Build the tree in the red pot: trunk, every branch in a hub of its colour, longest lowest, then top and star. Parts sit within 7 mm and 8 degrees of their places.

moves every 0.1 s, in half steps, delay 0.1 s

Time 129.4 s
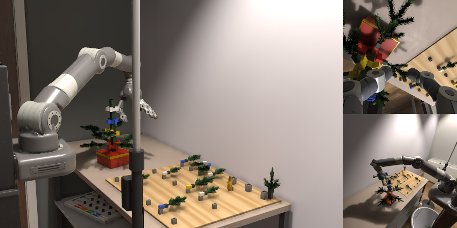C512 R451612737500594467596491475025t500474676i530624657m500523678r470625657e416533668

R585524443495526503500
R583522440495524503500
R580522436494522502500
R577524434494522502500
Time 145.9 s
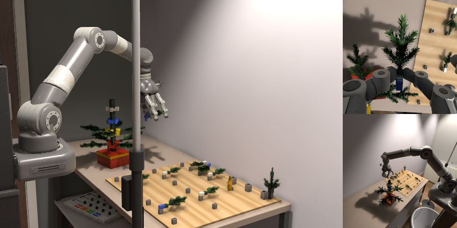C512 R470603736513599500562492422005t500484675i530594676m500513678r470595676e418512651

R413464523500494500500
R415468519500494500500
R415476516500494500500
R421490510500496500500
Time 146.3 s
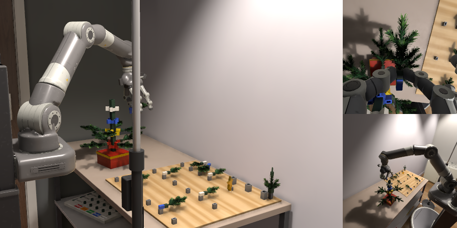C512 R451595741514599501565492425005t500484675i530594676m500513678r470595676e408507650

R428506503500498500500
R445520495500498500500
R465528489
R484522489
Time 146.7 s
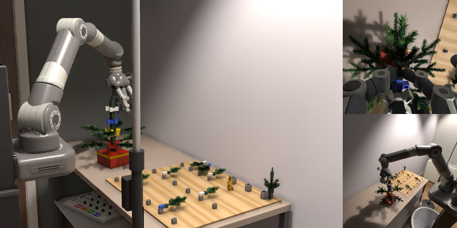C512 R436597741514599501567492426005t500484675i530594676m500513678r470595676e401504648

hold
hold
hold
hold
R500506500502500499500
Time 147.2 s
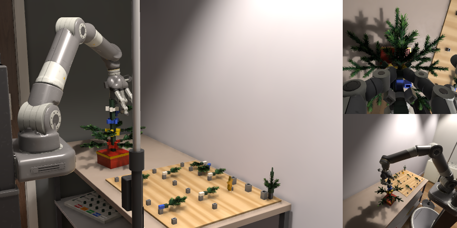C512 R435599740514599501567492426005t500484675i530594676m500513678r470595676e401503648

R500512500501498497500
R500512500501498497500
R500514500
R499514498502500499500
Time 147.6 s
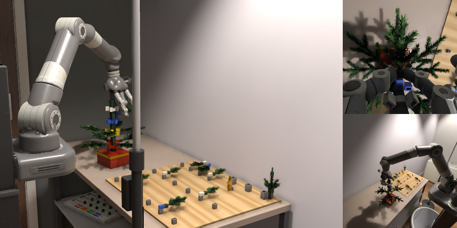C512 R435602740515599502567491426005t500484675i530594676m500513678r470595676e400503648

R499514498503500498500
R499514498503500498500
R499516498502500496500
hold
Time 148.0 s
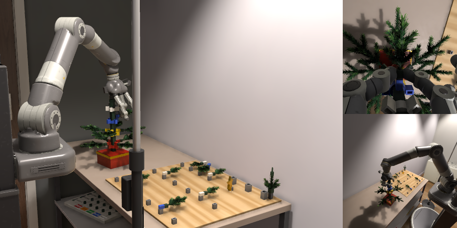C512 R435605740517599504567492426005t500484675i530594676m500513678r470595676e400503648

hold
R500500500
hold
Rt500514494m500476488
Rt500505498m500491497
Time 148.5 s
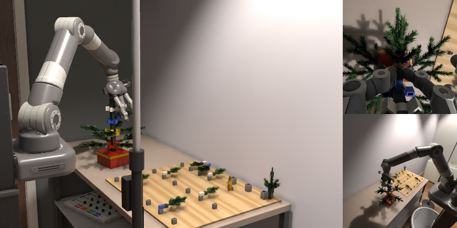C512 R435606740518598504567491426005t500484675i530594676m500513678r470595676e399503648

R500498500t500499500m500501500
Rt500498500m500502500
Rt500497500m500503500
Rt500496500m500503500
